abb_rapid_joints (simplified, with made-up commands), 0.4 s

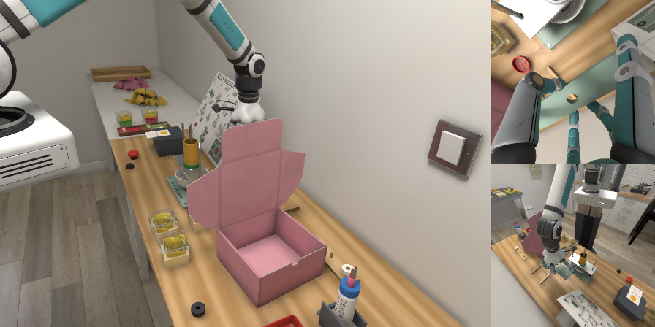R joints 0 53 82 0 45 18, 685 3 161, 0 0 -100, 95 -30 1, 50, tips 0 -33 146, 98 -33 141, 18 27 146, -18 27 145, -99 -33 140. Torso joints 822. Base. Camera 1 -688 606, 62 63 -46, 72 -69 3
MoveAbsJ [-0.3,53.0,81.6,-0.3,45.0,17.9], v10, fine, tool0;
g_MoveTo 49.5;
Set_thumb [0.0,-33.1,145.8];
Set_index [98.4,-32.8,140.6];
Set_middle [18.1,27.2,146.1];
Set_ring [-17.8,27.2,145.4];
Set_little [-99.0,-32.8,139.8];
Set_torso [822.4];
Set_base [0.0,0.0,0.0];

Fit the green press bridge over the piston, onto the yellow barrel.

MoveAbsJ [-8.7,41.6,90.4,0.0,47.9,26.2], v400, fine, tool0;
g_MoveTo 34.9;
Set_thumb [0.0,-14.6,137.7];
Set_index [92.2,-29.9,143.4];
Set_middle [14.1,10.2,140.1];
Set_ring [-14.9,12.1,140.6];
Set_little [-93.0,-30.7,143.4];
